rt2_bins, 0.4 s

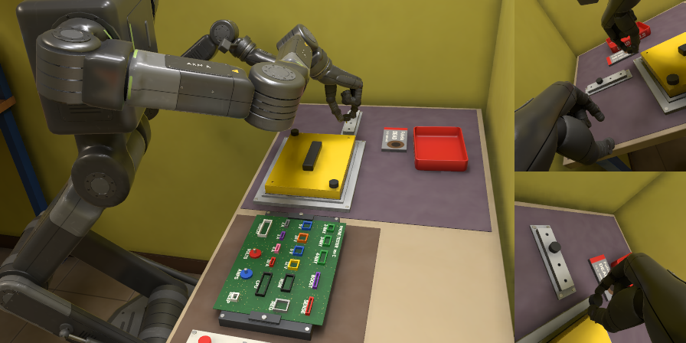R 498 155 68, 8 -12 -99, 94 34 3, 6, tips 15 32 124, 16 63 125, 6 44 65, -10 41 58, -22 41 52. L 339 299 68, 17 -23 -96, -97 12 -20, 16, tips 15 -25 124, 15 -68 126, 7 -44 74, -10 -40 66, -21 -39 59. Base. Camera 362 -992 636, -7 85 -53, 99 2 -10

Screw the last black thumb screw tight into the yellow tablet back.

0 85 74 131 127 127 107 255 128 128 128 128 128 128 128 128 128 128 128 128 128 128 128 159 105 129 130 136 131 213 128 128 128 128 128 128 128 128 128 128 128 128 128 128 128 128 128 128
